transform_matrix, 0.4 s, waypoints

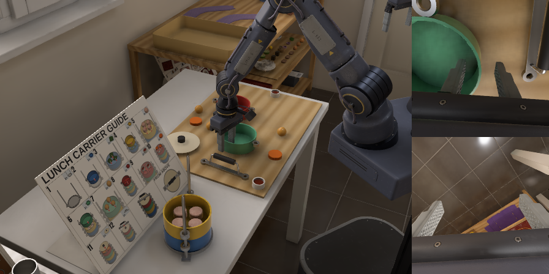R 403 -306 278, 0 0 -100, 0 100 0, 110. L 339 473 45, 0 0 -100, -34 94 0, 42. Base. Camera -680 1099 918, 72 -39 -58, -48 -88 -1
right matrix: -1.000 0.000 -0.002 0.403 0.000 1.000 0.000 -0.306 0.002 0.000 -1.000 0.278; gripper: 0.110
left matrix: -0.942 -0.337 -0.003 0.339 -0.337 0.942 0.000 0.473 0.002 0.001 -1.000 0.045; gripper: 0.042
base: 0.000 0.000 0.000

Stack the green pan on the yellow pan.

left matrix: -0.942 -0.337 -0.004 0.339 -0.337 0.942 -0.001 0.474 0.004 0.001 -1.000 0.044; gripper: 0.000
